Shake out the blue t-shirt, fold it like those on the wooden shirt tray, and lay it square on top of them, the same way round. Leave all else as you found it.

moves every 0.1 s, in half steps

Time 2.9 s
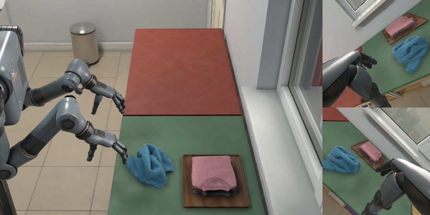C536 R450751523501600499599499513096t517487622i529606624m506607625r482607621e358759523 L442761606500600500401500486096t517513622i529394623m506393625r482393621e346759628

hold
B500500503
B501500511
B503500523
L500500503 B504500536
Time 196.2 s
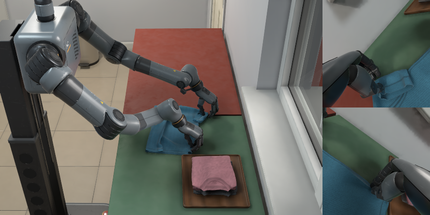C536 R533804598500600500598500479000t516541622i524550625m506552624r487548621e454726538 L552805657500600500406500534016t516470624i525437625m506437625r486440621e445735683

Lt501498500i500501500m500501500r500500499
Lt501493498i500503499m500502499r500503500
L501504501t500500501i500499501m500501501r500499500
Lt500497500i500501500r500502500
Lt501489497i500504498m500502499
Lt502480493i499511496m500506497r500503500
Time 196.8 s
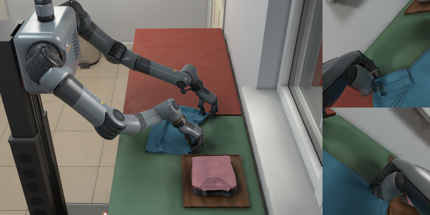C536 R533804598500600500598500479000t516541622i524550625m506552624r487548621e454726538 L552805657500600500406500534005t517463622i525442623m506440624r486442621e445735683

Lt502478491i499511496m500507497r500503500
Lt502484493i499509497
Lt502484493
Lt503483493i499510497m500504499
Li499511496m500505498r500501500
Lt503482492i499512496m500506498
Lr500502500
Lt503482492i499513495m500506498
Lm500506498
R500502500 L500500500t503481492r500501500
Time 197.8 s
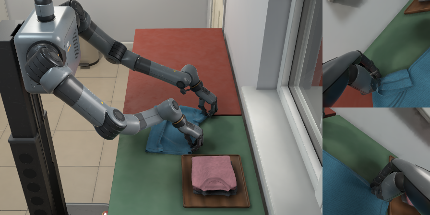C536 R533804598500600500598500479000t516541622i524550625m506552624r487548621e454726538 L552805658500600499406500534000t517457621i524444624m506444624r487447621e445735683

R500498500 L500492500501498501500i499513495
R500492500 L499484501501496501500m500507497
R497488500500500497500 L496476501501496501500t503481491r500501500
R496484498 L493470501501496501500i499514494
R493482498500498497500 L492464500500494503500
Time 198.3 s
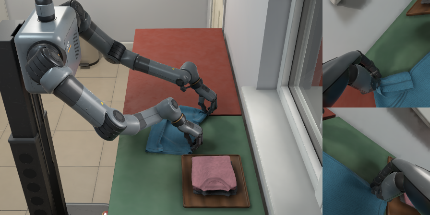C536 R533802598501600500598499479000t516541622i524550625m506552624r487548621e454726536 L551800658499600501405499531000t517457621i524444624m506444624r487448621e444736685

R493482501500498497500 L487462501501492504500
R490482501499498496500 L483462502501492504500
R487482501499498496500 L479462504501490504500
R484482501500498494500 L472464505501488507500e481502521
R480482502499498493500 L465466503501488507500
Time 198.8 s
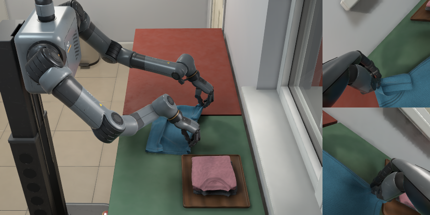C536 R530797599505600499598495481000t516541622i524550625m506552624r487548621e453726532 L546790659495600501403495522000t517457621i524444624m506444624r487448621e439737689

R477484502499498493500 L460470505501488507500
R476488504499496493500e496498484 L457474505501488507500
R474492502499496493500 L455480505501488507500
R473492504499496493500 L453484503501488507500
R473496504499496493500 L455490505501488507500
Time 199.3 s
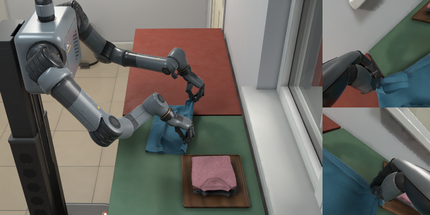C536 R523794599512599498598487484000t516541622i524550625m506552624r487548621e451726528 L534784660489599501401489510000t517457621i524444624m506444624r487448621e431739693

R474496502499496493500 L455494505500488508500
R474500502499498493500 L457500505500488508500
R477502502500498494500 L462504506500490506500
R483504502499498496500 L466508505500490506500
R484506501499498496500 L469510505500490506500
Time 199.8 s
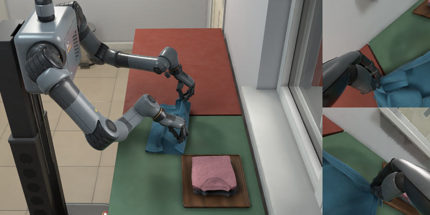C536 R518794600518598497597481487000t516541622i524550625m506552624r487548621e448728526 L523784662483599500401483500000t517457621i524444624m506444624r487448621e423742694

R486506503 L474508502501492504500
R489504500500500497500 L480508502500496503500
L490504501500498503500
L496502501
L500500500
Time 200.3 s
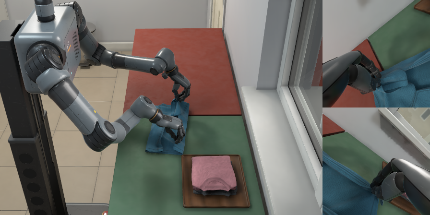C536 R515795600521598497597479487000t516541622i524550625m506552624r487548621e446729525 L518785662481598499402481496000t517457621i524444624m506444624r487448621e420743694

hold
hold
hold
R496500501 L494502500500498500500
R493502501500500497500 L490506501500496503500
R487506501499500496500e499500499 L483510502500496503500
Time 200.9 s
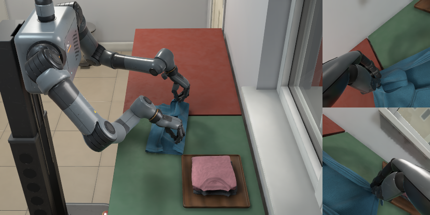C536 R515795600521598497597479487000t516541622i524550625m506552624r487548621e446729525 L517786662480598499402480494000t517457621i524444624m506444624r487448621e420743694

R486508500499500496500 L479512501498494504500
R487506501500500494500 L477516499500494506500
R484508501500500494500 L479516501500494506500
R484510501 L479520501500492506500
R487510501499500496500 L479520501500492506500
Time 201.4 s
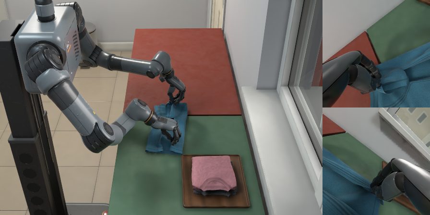C536 R511797601525597497596474488000t516541622i524550625m506552624r487548621e444730525 L512790663476597497404475489000t517457621i524444624m506444624r487448621e416744694

R489510503499500496500 L482520501500494506500
R489510503499500496500 L484520501500496506500
R492508500500500497500 L489518500498496504500
R494506500 L492514500498496504500
L494508500
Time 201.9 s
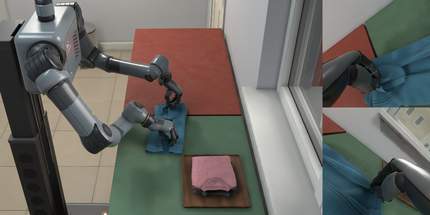C536 R509799601528596496595471488000t516541622i524550625m506552624r487548621e443732526 L508795663471596495406471484000t517457621i524444624m506444624r487448621e414745693

hold
hold
hold
R500502500 L500504500
R500504500 L500508500
R500506500501500501500 L500512497
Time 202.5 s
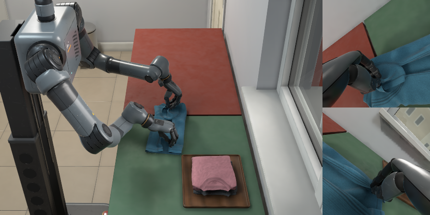C536 R509800601528596496595471488000t516541622i524550625m506552624r487548621e443732526 L507796663471596495406471484000t517457621i524444624m506444624r487448621e413745692

R500506500500500503500 L500510497
L500506500
L500502500
hold
hold
Rt504521491i499485494m500493497 Lt503483492i499513495
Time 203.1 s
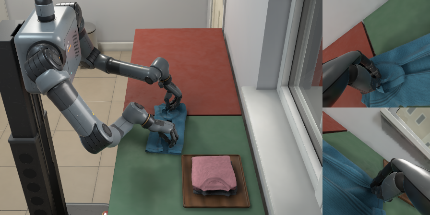C536 R509801601527596496595473488000t516541622i524550625m506552624r487548621e443732526 L507798662471596495406471484000t517457621i524444624m506444624r487448621e413746692

Rt503511496i500494497m500498498r500505500 L500500500t501492497i499507497m500503499r500497500
Rt502499501i500505500m500504500r499506499 Lt500504501i500501500m500499500r499494500
Rt501492502i501510501m500506500 Lt500508502i500498500m500498501
Rt502492502i501510501m500506500r499507500 Lt500508503i500498501r500496500
Rm500504500 Lt500506502m500498501
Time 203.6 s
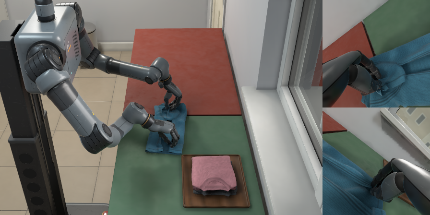C536 R509801601527596496595473488004t517536624i524556625m506558625r487556620e443732526 L507798662471596495406471484005t517464624i524442625m506442625r486442621e413746692

Rt500498500m500501500 Lt500502500m500499500
Ri500501500
Rt500497500i500503500m500502500r500503500 Lt500502500i500497500m500497500r500497500
Rt500497500r500503500 L500502500
hold
hold
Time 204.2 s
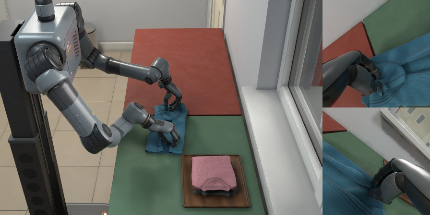C536 R509801601527596496595473488011t517533624i525561625m506560625r486561621e443732526 L507798662471596495406471484011t517467624i525439625m506439625r486439621e413746692

R497500500501500501500t500497500i500503500m500503500r500503500 Lt500503500i500497500m500497500r500497500
R497500500501500504500 L497500500500500497500
R497498500501500507500t500496500i500505500m500505500r500505500 L494500500t500504500i500496500m500496500r500496500
R496498501500500508500t500497500 L493500498502500496500t500504500i500497500m500497500r500497500
R493500501500500508500t500496500i500504500m500504500r500504500 L492500497t500504500i500496500m500497500r500496500
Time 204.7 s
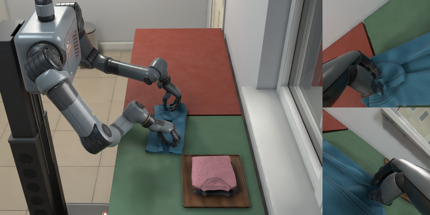C536 R508801601523597497597477488020t517529624i525565625m506565624r486566621e443732526 L507798662473596495405473484019t517471624i525435625m506435625r486435621e412746692

R490500501501500507500t500496500i500503500m500503500r500503500 L490500498500500497500t500504500i500496500m500496500r500496500
R490498501501500507500t500496500i500504500m500504500r500504500 L490500498500500497500t500504500r500496500
R492498500501500510500t500496500i500504500m500504500r500504500 L490500498502500496500t500504500i500496500m500496500r500496500
R493494498501500510500t500496500i500504500m500504500r500504500e506490494 L492494500502502496500t500504500m500497500
R494486500501500507500 L493484501500502494500i500497500m500497500r500497500
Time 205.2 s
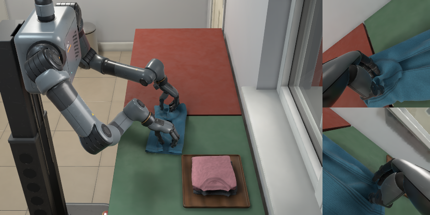C536 R505800601515599498598485487031t517523624i526571625m506571625r485571621e443731524 L504798662476597496404476484030t517477624i526430625m506430625r485429621e408746693

R494476500500500506500t500497500i500503500m500503500r500503500 L494476503499504496500t500503500i500497500m500497500r500497500
R493468498500500506500 L493468504500504497500
R493464498501498507500t500497500i500502500m500502500r500502500 L493464507502506496500t500502500m500498500
R492464497501498507500t500498500 L493466507500510492500
R492466494500498506500t500498500i500502500m500502500r500501500 L493470507500514492500t500502500i500499500m500499500r500499500
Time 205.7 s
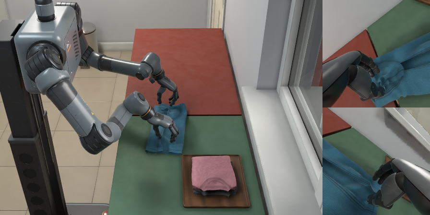C536 R503792601509600499599491488038t517520624i526574625m506574625r485574621e444728521 L503790663481598498402481490036t516480624i526427625m506426625r485427621e404744696

R490468493500498506500m500501500r500501500e507484482 L491472508500514492500
R490468490501496507500t500498500m500502500r500502500 L493472510500514492500i500498500m500499500r500498500
R489468488501496507500m500501500 L493472513500514492500
R492474488500498506500 L494478508500510492500
R494488494 L496490504
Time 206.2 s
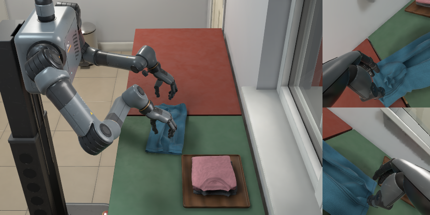C536 R500784599504600500600496491042t517518624i526576625m506576625r485576621e444724516 L501782666489599500401489502039t516481624i526425625m506425625r485425621e400742701

L499498501500502500500
hold
hold
hold
hold
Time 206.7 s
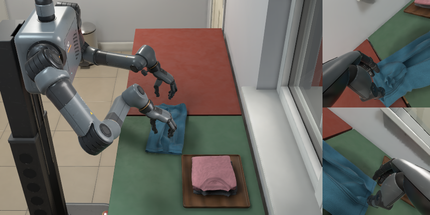C536 R500784598503600500600497491042t517517624i526576625m506576625r485576621e444724516 L501782666489599500401489503039t516481624i526425625m506425625r485425621e399742702

R500498500
hold
Re503506497 Le504508507
Re504512496 Le505516509
Re504516496 L500498500e506522506
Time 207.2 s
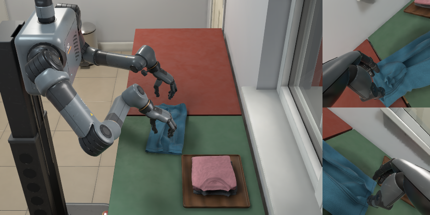C536 R500784599503600500600497491042t517517624i526576625m506576625r485576621e445726515 L501782666490599500401490503039t516481624i526425625m506425625r485425621e400743703

Re504518496 Le506524503
Re504520496 Le507526504
R501498499e507522496 L500498500e510530504
Re507526496 Le510532504
Re507528496 Le513536505
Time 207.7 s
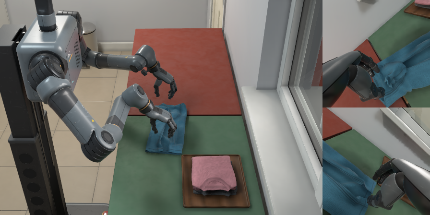C536 R500783598504600500600496491042t517517624i526576625m506576625r485576621e446731514 L501782666490599500401490503039t516481624i526425625m506425625r485424621e402751704

Re509530497 Le513538505
Re509530497 Le514538506
Re509530497 Le515538505
Re510530499 Le517538503
Re510530499 Le517538503
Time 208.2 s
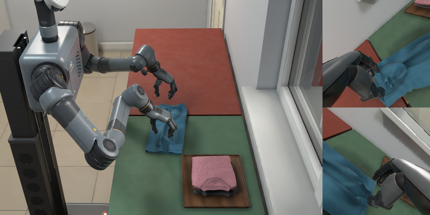C536 R500783599504600500600497491042t517517624i526576625m506576625r485576621e448739513 L501782666490599500401490503039t516481624i526425625m506425625r485424621e406761705

R501498499e510530499 Le518538505
Re511530500 Le520538503
Re510530502 L500500500e521538502
R500502500e510530502 Le521538502
Re511530503 L500500500e523538501
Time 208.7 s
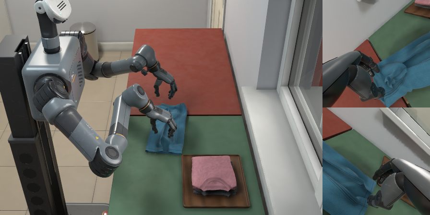C536 R500783598504600500600496491042t517517624i526576625m506576625r485576621e451748513 L501782666490599500401490503039t516481624i526425625m506425625r485424621e411771706

Re511530503 Le524536502
Re511526503 L500500500e523532501
Re508520503 Le520526500
Re508518503 Le516520499
Re506514503 Le511516500
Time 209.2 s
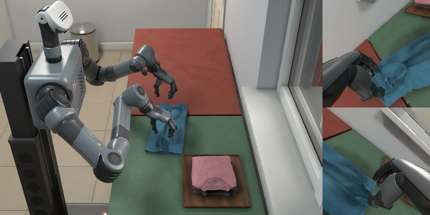C536 R500783598504600500600496491042t517517624i526576625m506576625r485576621e453754514 L501782666489599500401489503039t516481624i526425625m506425625r485424621e416779706

R500502500e504512502 Le510514499
Re504508502 L500502500
hold
hold
hold
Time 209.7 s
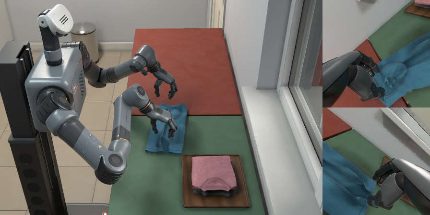C536 R500783598504600500600496491042t517517624i526576625m506576625r485576621e454756514 L501782666489599500401489503039t516481624i526425625m506425625r485424621e418782706

hold
R501502499500496500500 L499502499500504500500
R503502497500492500500 L497500497500508500500i500501500r500501500
R504500496500488500500 L497500494501510499500
R506500497500486500500t500501500m500499500r500499500 L496500493501512499500
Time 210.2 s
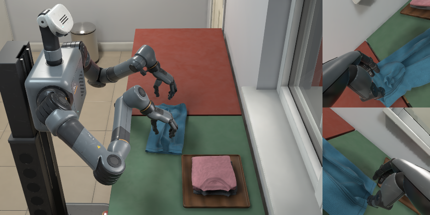C536 R501784598503600500600497498042t517517624i526576625m506576625r485576621e453755512 L501782665490599501401490509039t516481624i526425625m506425625r485425621e417782706

R507500496500484500500 L495500491499514499500
R509500495501482499500i500499500 L496500490499516499500
R507500496501480499500 L495500489500518500500
R509500495500480500500t500501500r500499500 L495500486500518500500m500501500
R509500495500478500500 L493500484499520499500
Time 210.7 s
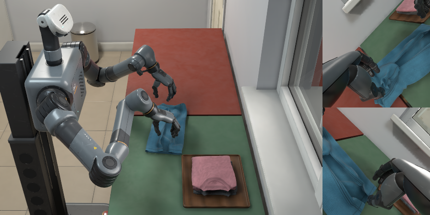C536 R503783597504600500599496516040t517519624i526575625m506575625r485575621e450752507 L499782662491600502403491524039t516481624i526426625m506426625r485425621e417781707

R509502495501476499500i500499500 L493500481499522499500t500499500i500501500r500501500
R509502495501476499500m500499500 L492500480499522499500
R510500493501476499500m500499500r500499500 L493500479499522499500
R510500493501474499500t500501500m500499500 L492500477499524499500
R510500493500472500500t501500500i500499500r500499500 L492500474499524499500m500501500
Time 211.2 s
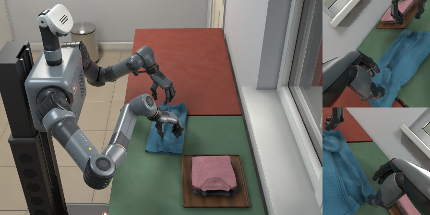C536 R505784595504600502592495539038t517519624i526574625m506574625r485574621e447749502 L497782656493600503411492545037t516480624i526426625m506426625r485426621e417781707

R510500496500472500500t500501500m500499500 L491500473499524499500
R510502496501472499500t500501500 L491500473500526500500
R510502496501472499500 L489500471500528500500
R510502493501472499500 L489500469499530499500
R510502496501472499500 L489500466499530499500
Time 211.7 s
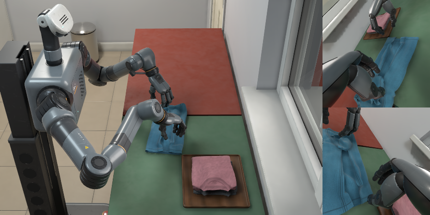C536 R508784594504600503578494562037t517520624i526573625m506573624r485574621e444744498 L495782648495600504426493566037t516480624i526427625m506427625r485426621e419780707

R510502496501472499500 L490500463499530499500t500499500i500501500r500501500
R510504496503472500500e502476493 L488502462500530500500
R510506496503472500500 L488502459499530501500
R510506496501472499500 L488504456497530500500
R509506497501472499500 L488504453499530499500
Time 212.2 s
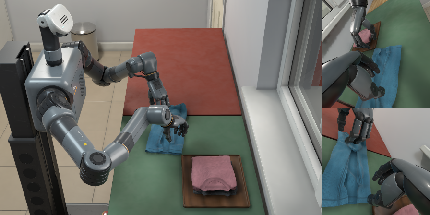C536 R511786593504600506559493580037t517520624i526573625m506573624r485574621e445739496 L492783637497600505447494585036t517480624i526427625m506427625r485427621e424780706

R509506497501472499500 L487504452500530500500
R506506497501472499500i500499500r500499500 L487504452500530500500
R506508497501474499500t500501500m500499500 L490506452497528500500
R506508497501476499500 L490506452497528500500
R506508497500478500500 L490506452500526500500
